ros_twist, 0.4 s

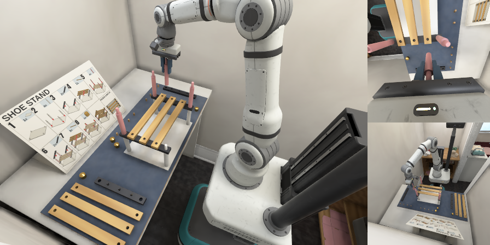R 504 -232 1127, 0 -1 -100, 100 -1 0, 18. Base. Camera 198 428 1572, 20 -64 -74, -93 -35 6

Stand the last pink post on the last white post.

twist: {linear: {x: -0.120, y: 0.210, z: 0.011}, angular: {x: 0.00, y: 0.00, z: 0.00}}
gripper: {position: 0.010}
cmd_vel: {linear: {x: 0.000, y: 0.000}, angular: {z: 0.000}}
